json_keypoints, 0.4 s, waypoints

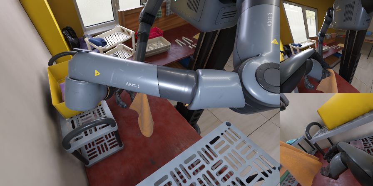R 430 108 183, -23 89 -38, 97 22 -9, 26, tips 17 26 123, 25 68 125, 6 69 125, -15 70 121. L 406 205 382, -62 5 -78, 24 96 -13, 0, tips 15 -39 124, 24 -52 126, 6 -45 123, -13 -47 121. Base. Camera 500 534 743, -19 -63 -75, -94 33 -3
{"right": {"points": [457.7, 0.7, 229.4, 407.3, 103.0, 185.4, 452.2, 112.9, 181.4], "thumb": [17.0, 26.0, 123.4], "index": [25.4, 68.2, 124.6], "middle": [5.6, 69.1, 124.8], "ring": [-14.6, 69.8, 120.6]}, "left": {"points": [481.2, 199.1, 475.7, 408.7, 214.6, 380.7, 403.9, 195.4, 383.4], "thumb": [15.3, -39.0, 123.9], "index": [23.9, -52.4, 125.5], "middle": [5.6, -45.4, 123.4], "ring": [-12.6, -47.3, 121.3]}, "base": [0.0, 0.0, 0.000]}

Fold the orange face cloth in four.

{"right": {"points": [464.8, 13.8, 228.8, 407.1, 111.0, 181.9, 452.4, 124.2, 177.5], "thumb": [17.0, 24.9, 123.6], "index": [25.4, 68.6, 124.6], "middle": [5.6, 69.4, 124.9], "ring": [-15.0, 69.7, 120.6]}, "left": {"points": [481.1, 199.0, 475.8, 408.7, 214.5, 380.9, 403.8, 195.3, 383.5], "thumb": [19.1, -60.4, 115.8], "index": [22.9, -37.8, 119.5], "middle": [5.6, -43.0, 122.1], "ring": [-12.1, -47.2, 121.3]}}
